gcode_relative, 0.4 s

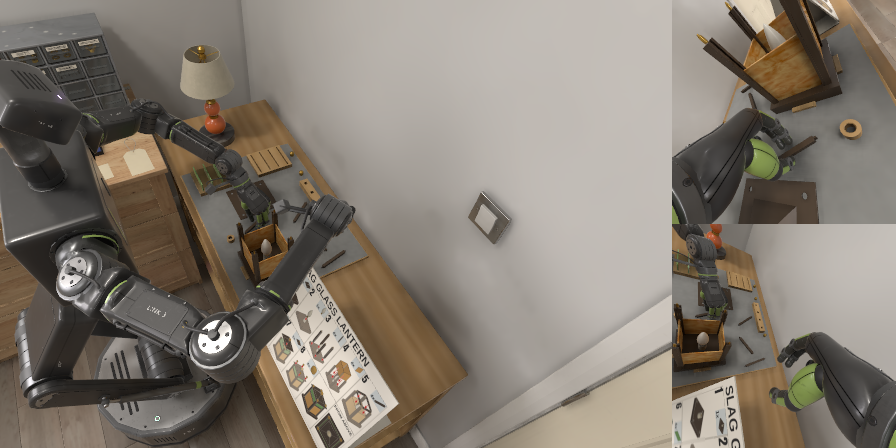R 523 -261 343, 0 1 -100, 65 76 1, 41, tips 15 19 124, 24 75 126, 6 75 125, -10 41 66, -22 39 59. L 460 84 31, 1 0 -100, -40 92 0, 17, tips 15 -31 124, 23 -63 125, 7 -63 125, -10 -40 66, -22 -39 59. Base. Camera 192 -756 1130, 36 51 -78, 86 -50 8

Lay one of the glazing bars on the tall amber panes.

T1 G91 G1 X-0.5 Y0.0 Z0.3 A0.0 B0.0 C0.0 S41.4
T2 G91 G1 X-0.3 Y0.0 Z-8.5 A0.0 B0.0 C0.0 S16.9
